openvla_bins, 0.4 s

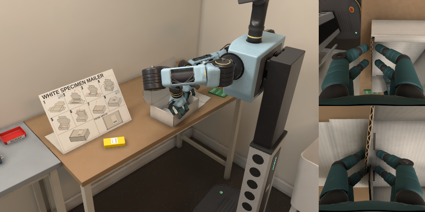R 169 -26 1870, 10 88 46, -63 41 -66, 16, tips 19 -16 131, 19 16 131, -19 13 129, -19 -12 129. L 108 43 1680, 13 75 65, -77 -34 54, 11, tips 18 14 131, 19 -14 131, -19 -14 131, -19 14 131. Base. Camera 991, 1 -85 -53

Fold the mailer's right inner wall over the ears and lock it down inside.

128 128 128 128 128 128 37 128 128 128 128 128 128 128 128 128 128 128 128 128 128 128 128 128 128 5 128 124 128 128 132 128 128 132 127 128 124 128 128 128 128
